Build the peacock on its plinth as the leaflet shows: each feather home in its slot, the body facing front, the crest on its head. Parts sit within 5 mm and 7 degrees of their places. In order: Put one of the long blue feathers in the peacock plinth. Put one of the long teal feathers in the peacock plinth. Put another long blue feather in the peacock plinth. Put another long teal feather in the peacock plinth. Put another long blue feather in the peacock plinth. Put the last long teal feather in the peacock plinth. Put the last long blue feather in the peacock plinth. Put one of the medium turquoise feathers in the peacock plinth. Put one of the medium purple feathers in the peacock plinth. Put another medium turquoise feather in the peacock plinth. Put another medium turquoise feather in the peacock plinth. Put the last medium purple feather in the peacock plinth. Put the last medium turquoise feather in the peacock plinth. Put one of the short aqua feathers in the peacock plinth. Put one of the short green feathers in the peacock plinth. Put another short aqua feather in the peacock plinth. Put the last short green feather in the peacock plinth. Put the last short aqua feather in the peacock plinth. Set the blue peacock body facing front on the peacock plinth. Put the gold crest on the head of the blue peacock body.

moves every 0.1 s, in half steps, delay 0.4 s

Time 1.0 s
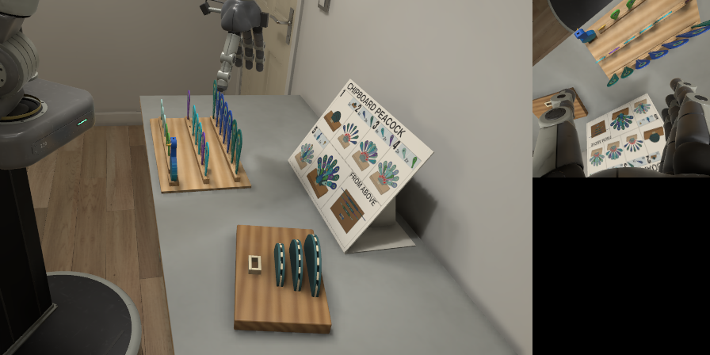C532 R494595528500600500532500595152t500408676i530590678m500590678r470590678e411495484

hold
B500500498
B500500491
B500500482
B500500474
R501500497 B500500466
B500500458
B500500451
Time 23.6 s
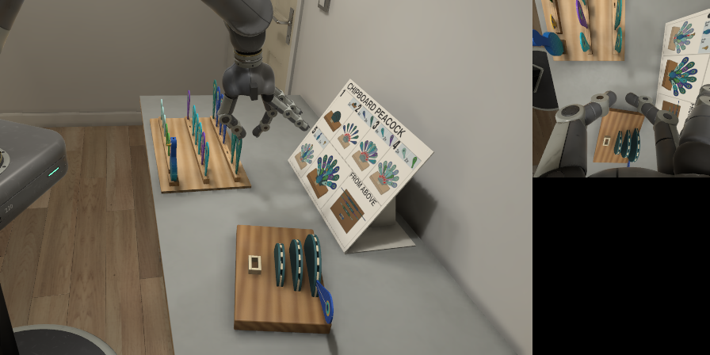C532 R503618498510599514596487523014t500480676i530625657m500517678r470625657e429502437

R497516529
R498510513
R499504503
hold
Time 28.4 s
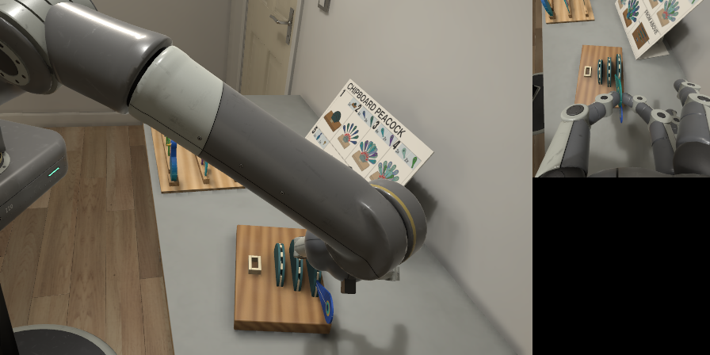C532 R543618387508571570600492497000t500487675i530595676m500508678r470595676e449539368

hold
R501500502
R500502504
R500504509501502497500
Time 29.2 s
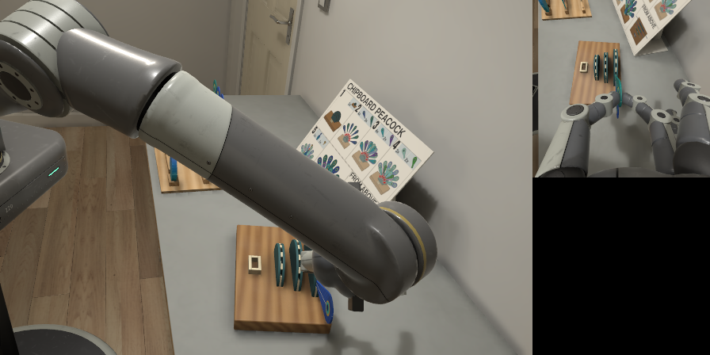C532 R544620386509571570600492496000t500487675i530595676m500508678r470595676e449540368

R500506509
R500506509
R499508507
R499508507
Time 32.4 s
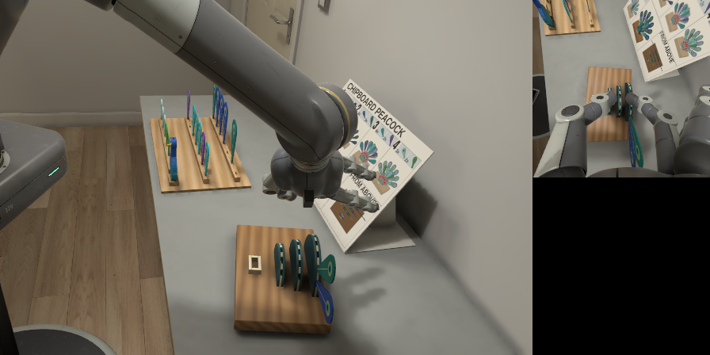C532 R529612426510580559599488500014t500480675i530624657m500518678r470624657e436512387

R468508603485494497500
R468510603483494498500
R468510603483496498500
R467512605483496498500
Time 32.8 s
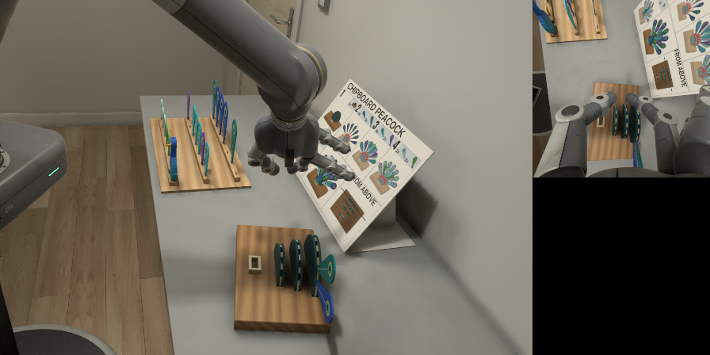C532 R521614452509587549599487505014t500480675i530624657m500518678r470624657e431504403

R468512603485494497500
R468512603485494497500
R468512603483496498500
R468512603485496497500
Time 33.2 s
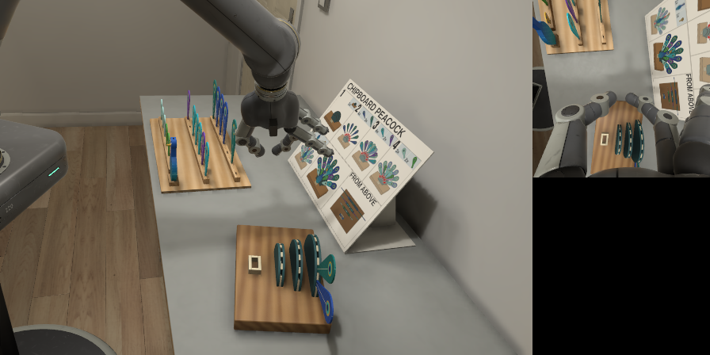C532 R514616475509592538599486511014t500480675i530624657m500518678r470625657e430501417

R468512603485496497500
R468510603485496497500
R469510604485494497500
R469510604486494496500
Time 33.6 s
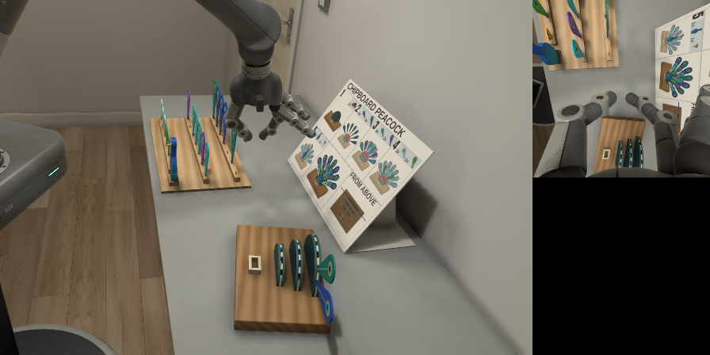C532 R507619498509596527598487516014t500480675i530624657m500518678r470625657e431502431

R468510603486496496500
R468506603487496498500
R468504603489496497500
R469504600489498497500
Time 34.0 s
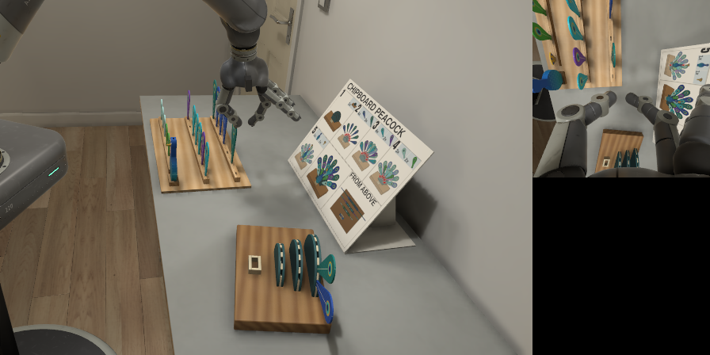C532 R500622521510598516597487521014t500480675i530624657m500518678r470625657e432507447

R470500597492498497500
R473498586495496498500
R478496570495498498500
R485500549
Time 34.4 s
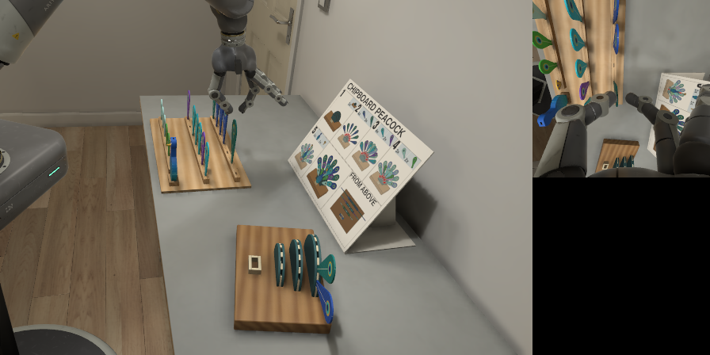C532 R493623543511599507596487524014t500480675i530624657m500518678r470625657e433515464

R489506531
R496504514
hold
hold
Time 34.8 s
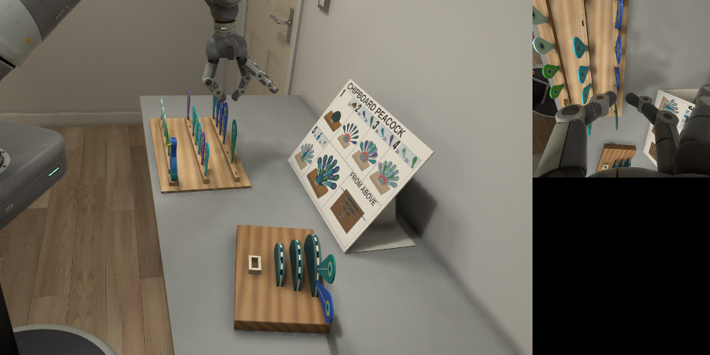C532 R489622558512599503596488526014t500480675i530624657m500518678r470625657e432522474

R499500498500498500500
hold
hold
R502514499
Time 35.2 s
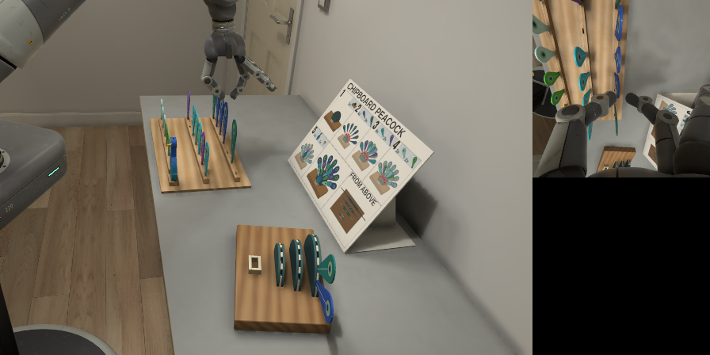C532 R488623561512599503596488526014t500480675i530624657m500518678r470625657e432525477

R502528499
R502532499500502500500
R501528497t500503500m500496500
R499518498t500504500m500495500
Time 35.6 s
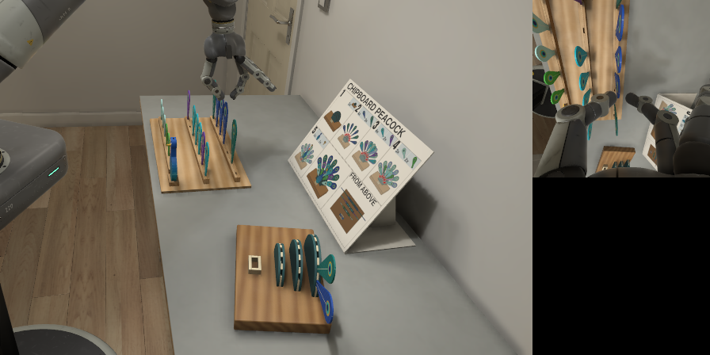C532 R488624561512599503596488527014t500480675i530625657m500518678r470625657e432525478

R498508501
R498502501t500504500m500495500
R500502500t500504500m500495500
Rt500504500m500495500
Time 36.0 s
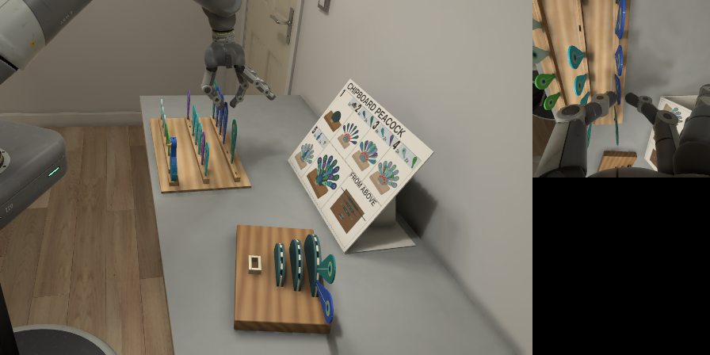C532 R488630561512599503596488526010t500482675i530625657m500515678r470625657e433527479

R500496500t500504501m500495500
R499482498t500501500m500497499
R499468498t500504498i500497502m500492496r500497502
R506452490t500507496i500493506m500487493r500493506
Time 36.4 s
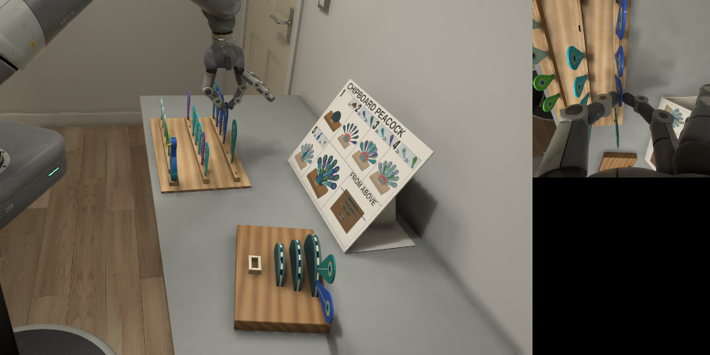C532 R488631561512599503596488526001t500486675i530625657m500510678r470625657e433527479

R512444480t500508496i500493506m500486493r500493506
R522436457503502501500t500509496i500492506m500486494r500492506
R530432437i500492506r500492506
R534436423505502502500i500492506r500492506
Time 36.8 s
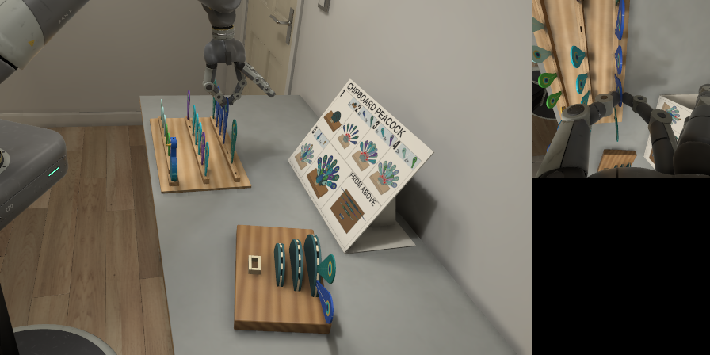C532 R488624560512599503596487526000t500487676i530622659m500508678r470622659e432524477

R534444419505504502500i500492505r500492505
R533452413505504502500i500492505r500492505
R532456411505504502500i500492505r500492505
R532462406505504502500i500492505r500492505
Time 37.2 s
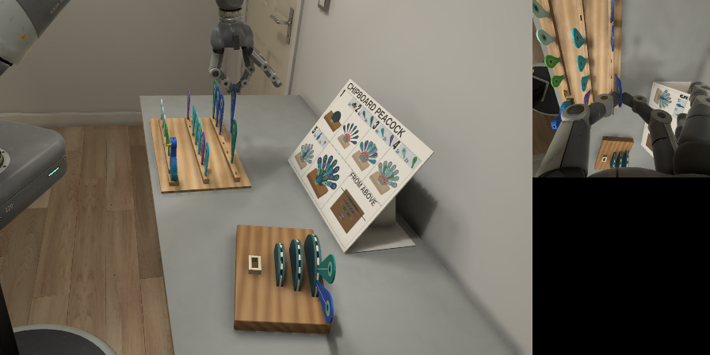C532 R494610548512599506596487525000t500487675i530612667m500508678r470613667e431515466

R533466404505504502500
R531472405506506503500
R530474403506506503500
R529478401506504503500
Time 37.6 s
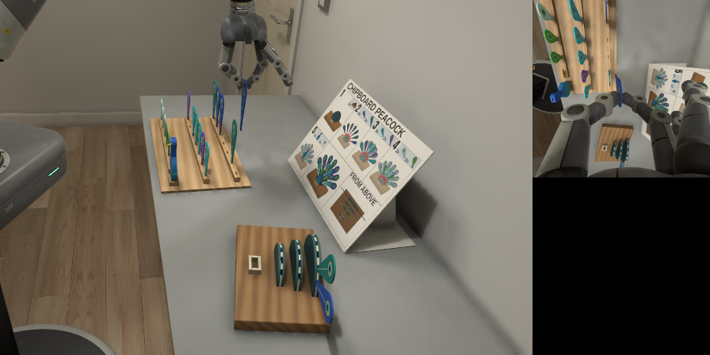C532 R502600528512599511597486521000t500487675i530603673m500508678r470603673e428506452

R529482401508504503500
R531486400507506501500
R530488398505506502500
R528490399506504503500
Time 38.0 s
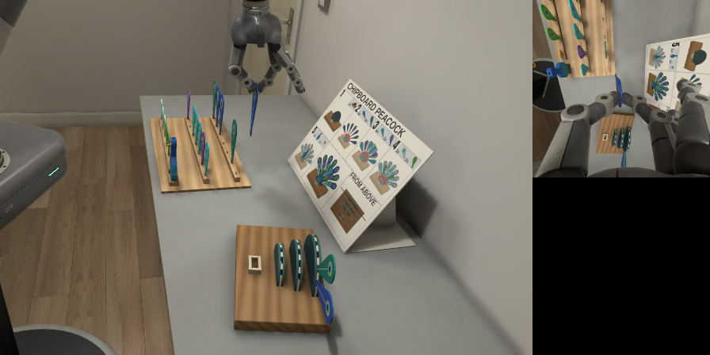C532 R508595506510598516598487517000t500487675i530599675m500508678r470599675e424500439

R530494398508504503500
R530496398508506503500
R528500399508506503500
R529502401508504503500
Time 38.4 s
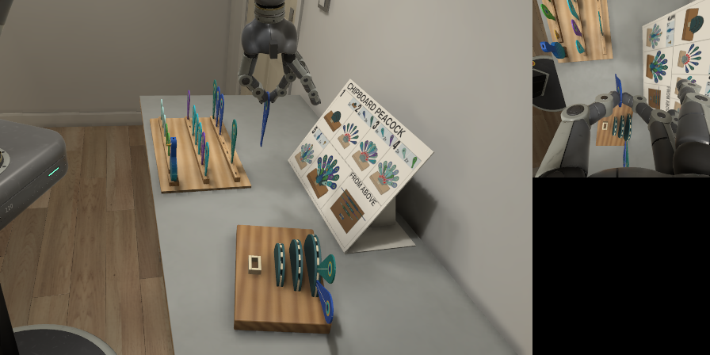C532 R515592484510597521598487512000t500487675i530599675m500508678r470599675e422498430

R531506400506504503500
R533508399505506502500
R531510400507506501500
R531512400507504501500
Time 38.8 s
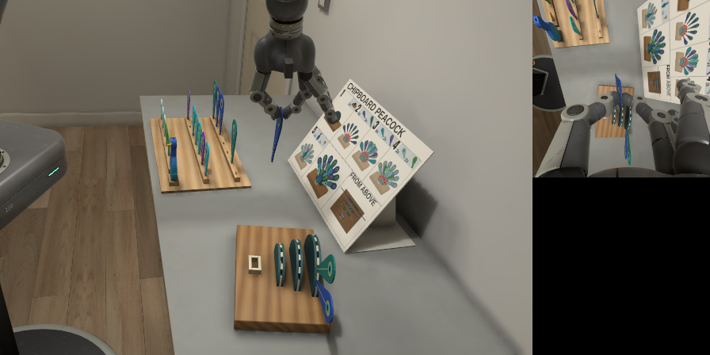C532 R521592462509596527599488508000t500487675i530599675m500508678r470599675e422497422

R534518401507504501500
R535520403505504502500
R534524405505504502500
R535528407504504500500
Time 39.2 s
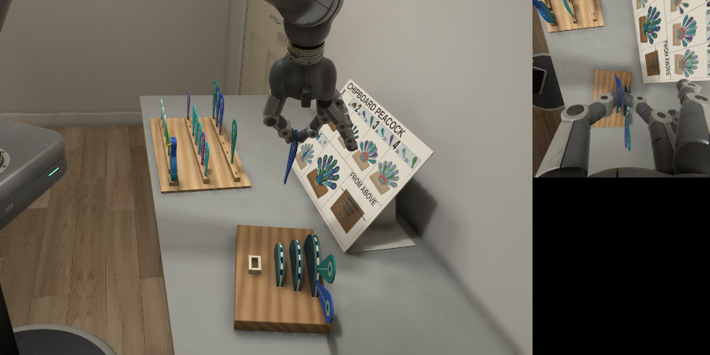C532 R528594440509594532599489504000t500487675i530599675m500508678r470599675e427500415

R538532412504504500500
R534532428
R530532446502502499500
R521528466502502499500
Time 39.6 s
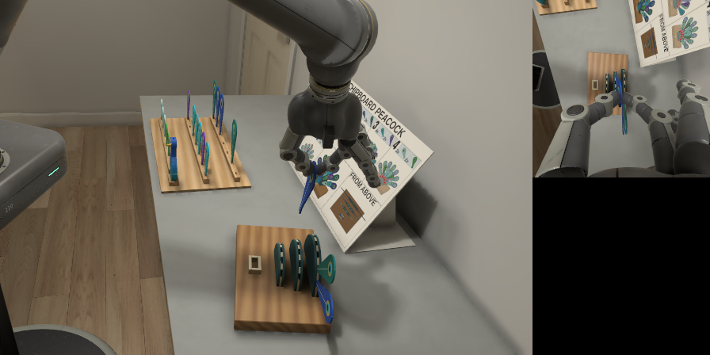C532 R536599418509593536599490501000t500487675i530599675m500508678r470599675e436506406

R511522483
R506512495
hold
hold
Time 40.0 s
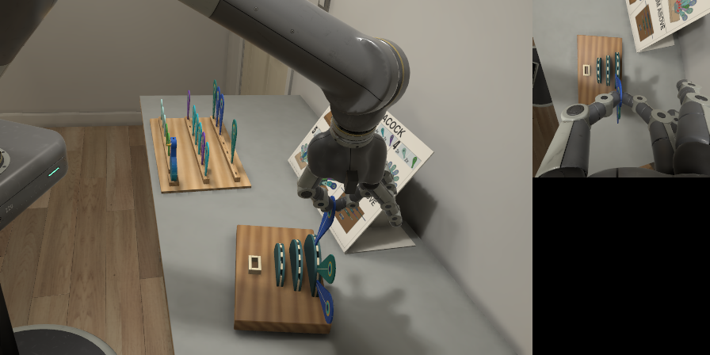C532 R543606406509592538600490499000t500487675i530599675m500508678r470599675e444514399

hold
R498502501
R499506503499500498500
R500508504
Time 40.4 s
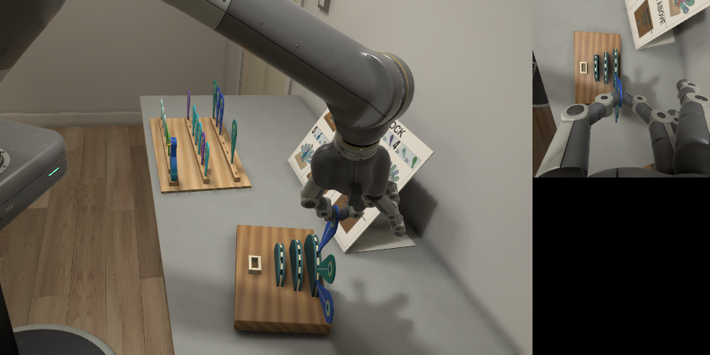C532 R544608405510592538599490499000t500487675i530599675m500508678r470599675e444515399

R498508505
R498510505
R500510504
R500510504502500499500
R500510504
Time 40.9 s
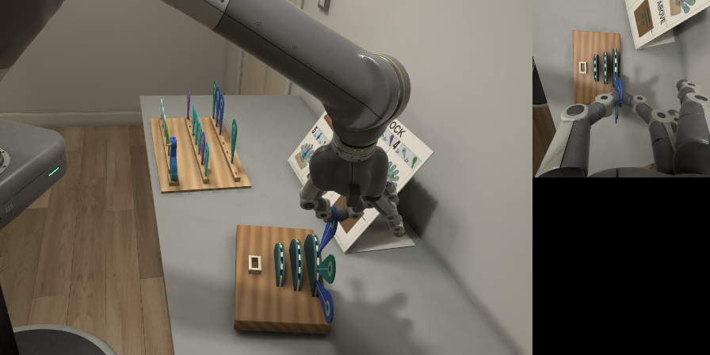C532 R543609406511592538599489499000t500487675i530599675m500508678r470599675e444514399

R499510503
R500510504
R500510504
R500510504
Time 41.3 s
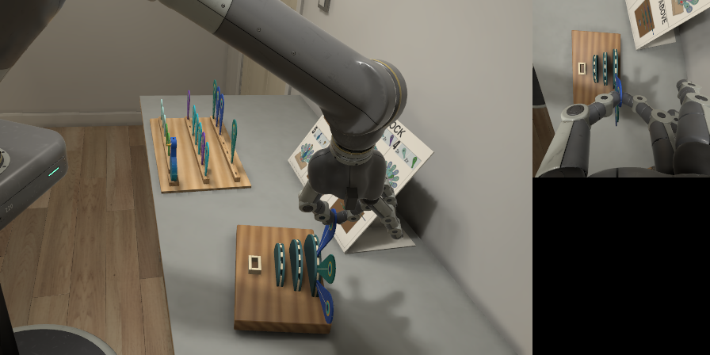C532 R543611407511592538599489499000t500487675i530599675m500508678r470599675e445515399

R500508504
R500508504
R499508503
R499506503
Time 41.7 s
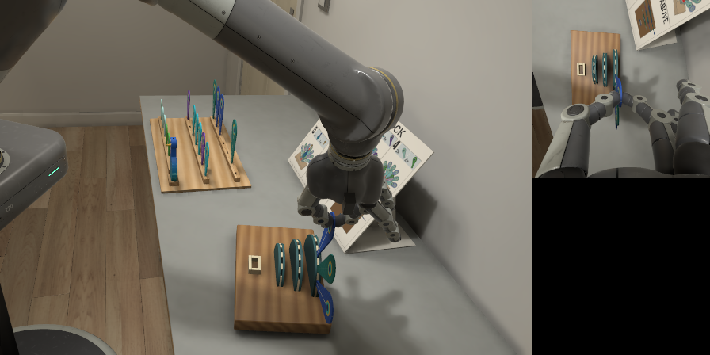C532 R543614408511592538599489499000t500487675i530599675m500508678r470599675e445515399

hold
hold
R500500500m500488495
Rt500504499m500495498
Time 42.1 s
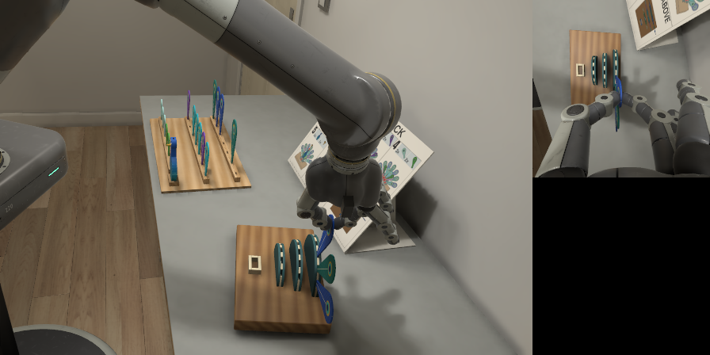C532 R543616408511592538599489499000t500487675i530599675m500508678r470599675e446516399

Rt500499500m500501500
Rt500498500m500502500
R498500501t500497500m500503500
R497498499t500496500m500503500
R497486495t500494500i500509494m500506500r500509494
R495472491t500497500i500514491r500514491
R486462507497500499500i500515490r500515490
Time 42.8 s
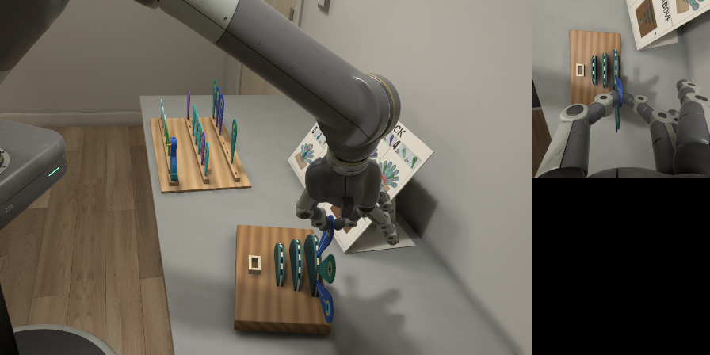C532 R543616408511592538599489499002t500485675i530599675m500511678r470599675e445515399

R473460535t500499500i500516489m500503500r500516489
R464462569496498500500i500513490r500513490
R461470588493496499500m500501500
R461478597493494499500
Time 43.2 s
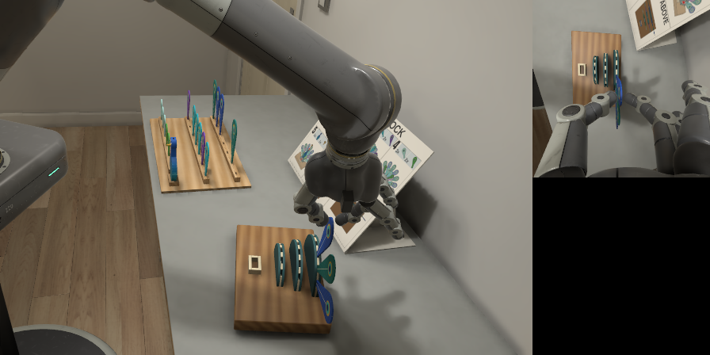C532 R542610408511592538599488499011t500481676i530611668m500516678r470611668e443513400

R460484600491494500500i500504496r500504496
R461490602491494500500
R462494604491494500500
R464498603490494498500
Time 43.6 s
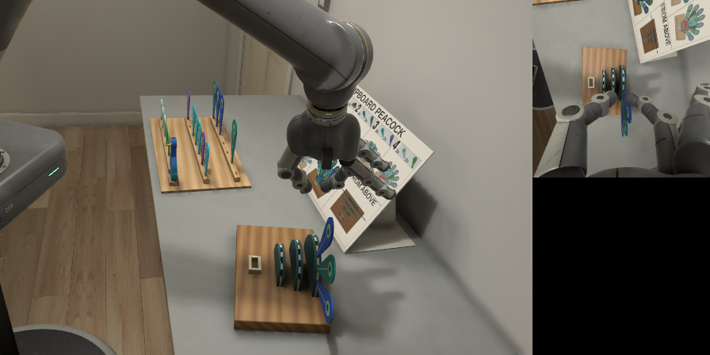C532 R533604426511593534599487502014t500480676i530621660m500517678r470621660e433504409

R464502603490494498500i500503497r500503497
R461504606490492498500
R463506605488492499500
R465508604488494499500
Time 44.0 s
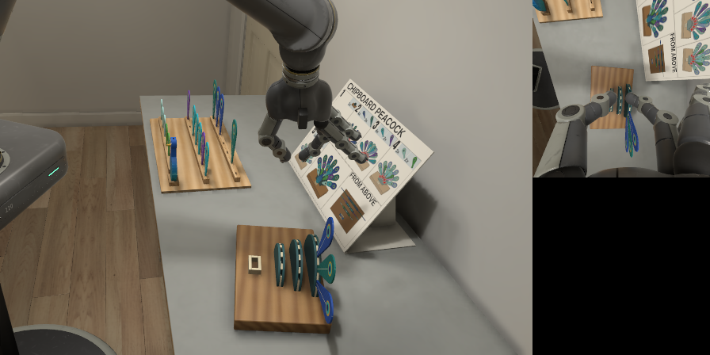C532 R525602449511596527599487507014t500480676i530621660m500517678r470621660e426499419

R465510604490494498500i500503497r500503497
R464514603490492498500
R464516603490492498500
R464518603490494498500i500503497r500503497
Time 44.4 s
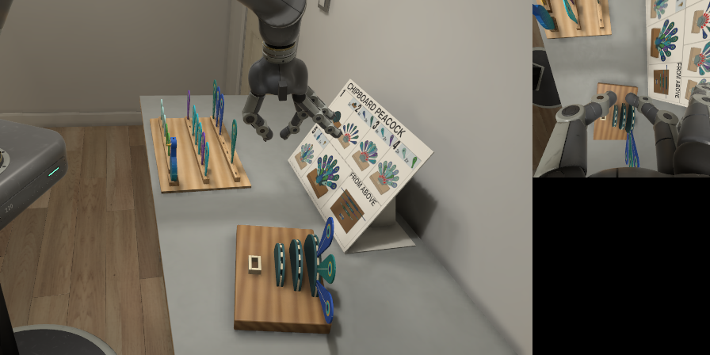C532 R517604472510597520598487513014t500480676i530620661m500517678r470620661e424498428

R464520603490494498500
R463524601490494498500i500503497r500503497
R464526600492494497500i500507494r500503497
R466530599494494497500r500503497
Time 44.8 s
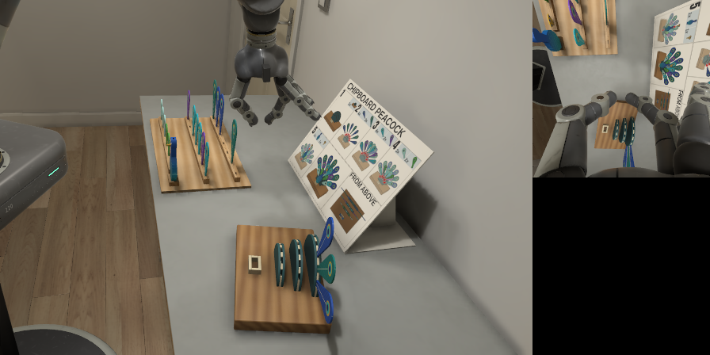C532 R509607495510599512597487519014t500480676i530619662m500517678r470619662e425500437

R466534595495496498500
R472538580495496498500r500505496
R479538563r500506495
R485532540
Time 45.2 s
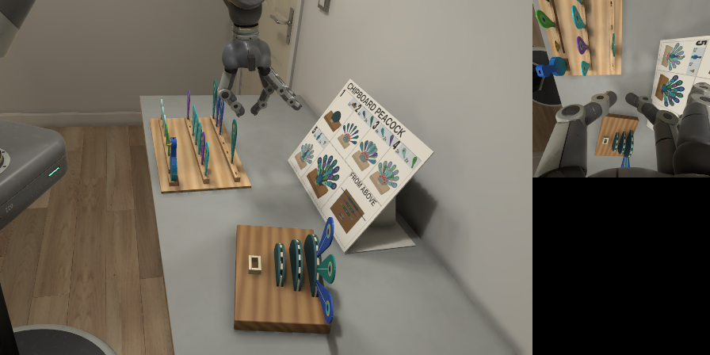C532 R501613517511599506596488524014t500480676i530621660m500517678r470616664e428505450

R492524520500500500500r500505496
R497512506r500505496
R498504501r500505496
Rr500503497
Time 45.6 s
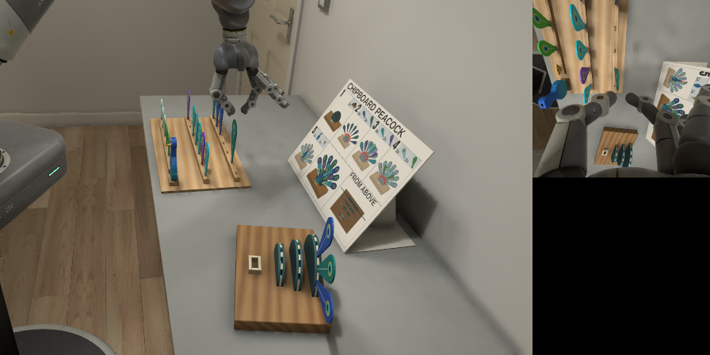C532 R496621532512599503596488526014t500480676i530625657m500517678r470619662e431511460

hold
R500502500
R500514500
R500528500500498500500
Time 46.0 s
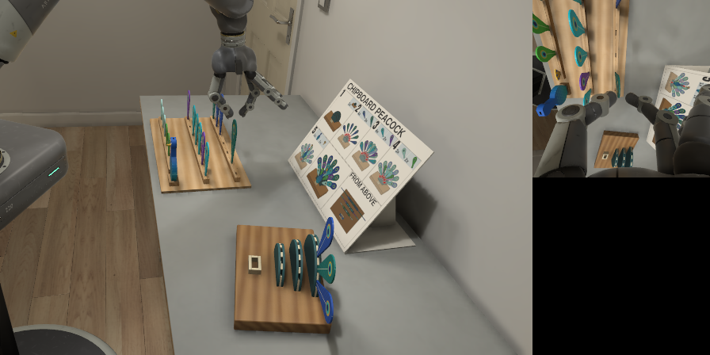C532 R495623533512599503596488526014t500480676i530625657m500517678r470623659e431512461

R502534499
R502530499t500503500m500496500
R502518499t500504500m500495500
R500508500t500504500m500495500
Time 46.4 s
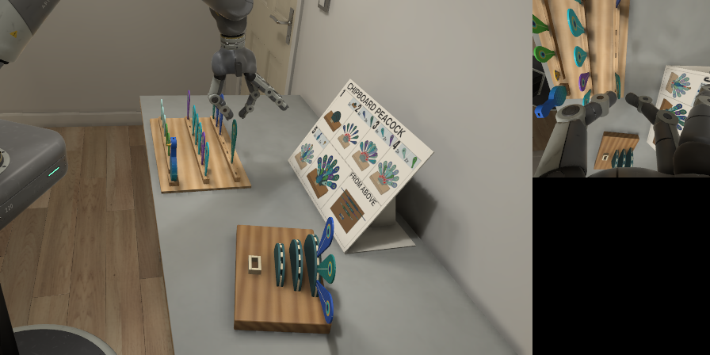C532 R495626533511599503596488527014t500480676i530625657m500517678r470624657e432513462

Rt500504500m500495500
R500502500t500504500m500495500
R500500500t500504500m500495500
R500496500t500504500m500496500
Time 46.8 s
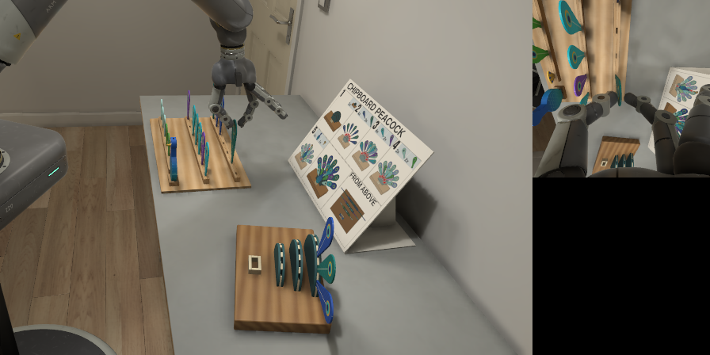C532 R496631533511599503596488527007t500483676i530625657m500513678r470624657e433515463

R500482500t500501499m500497498
R501468497t500504498i500497502m500491496r500496503
R503458489t500507496i500493506m500486493r500493506
R509454475t500508496i500492507m500486493r500492506
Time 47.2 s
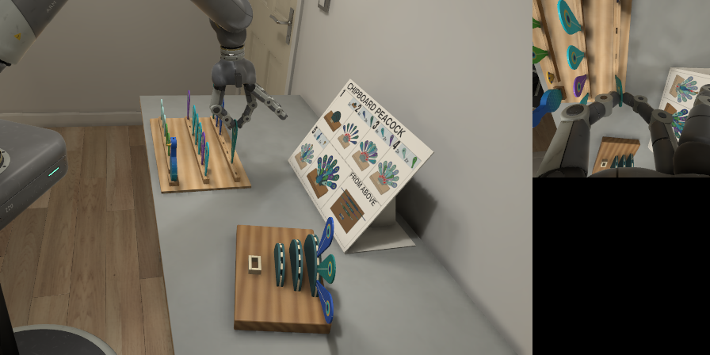C532 R496631533512599503596488527000t500486676i530625657m500510679r470624657e433515463

R523456449500502500500t500509497i500492506m500486494r500492506
R534462423500506500500i500492506r500492506
R541468411501506502500i500492506r500492505
R542472408499506503500i500492505r500492505
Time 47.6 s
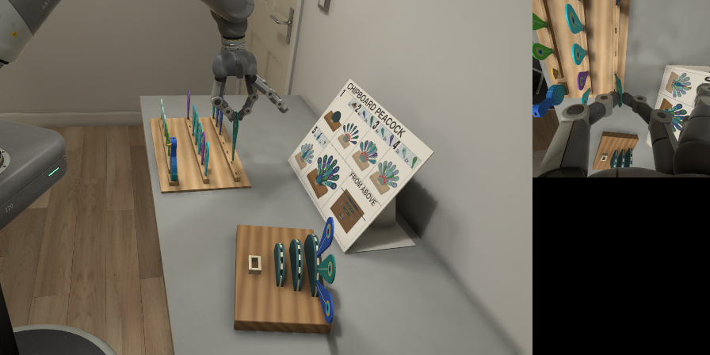C532 R497622530512599503596488527000t500487675i530620661m500508678r470619662e431511460

R541476406498506501500i500492505r500492505
R542478408500506500500t500508496i500495503r500492505
R542478408500508500500i500494503r500492505
R543480405498508501500i500494503r500491504
